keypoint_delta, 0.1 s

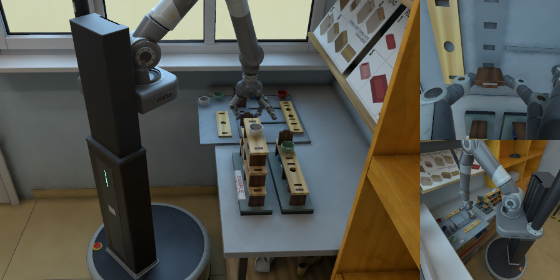R 173 927 1502, 0 100 0, 100 0 5, 48, tips 0 -37 175, 30 114 165, 0 34 178, -30 114 165. Base. Camera 1015, 1 58 82, 100 -1 0

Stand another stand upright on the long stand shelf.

R511477474514500500484500498t500516496i500492505m500476493r500492505 B500500500
